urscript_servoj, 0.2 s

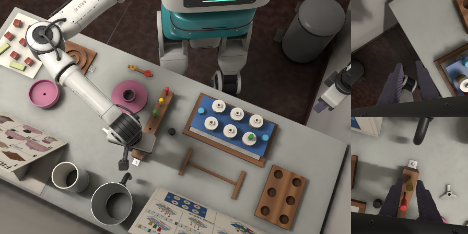R joints 97 49 -104 94 -86 81 -116, 494 -273 91, 0 0 -100, -34 -94 0, 29. L joints 97 66 -89 113 95 -95 87, 409 310 163, 0 0 -100, 64 -77 0, 28. Torso joints 369. Base. Camera 728 -157 1185, -29 1 -96, 7 100 -1
servoj([1.6901, 0.8595, -1.8127, 1.6375, -1.5028, 1.4184, -2.0294]) # right
rq_move(198) # right
servoj([1.6849, 1.1545, -1.5497, 1.9807, 1.6609, -1.6665, 1.5228]) # left
rq_move(200) # left
set_torso([0.369])
set_base([0.000, 0.000, 0.0000])

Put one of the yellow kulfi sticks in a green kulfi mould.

servoj([1.6911, 0.8595, -1.8122, 1.6376, -1.5021, 1.4194, -2.0296]) # right
rq_move(255) # right
set_base([0.000, 0.000, -0.0004])
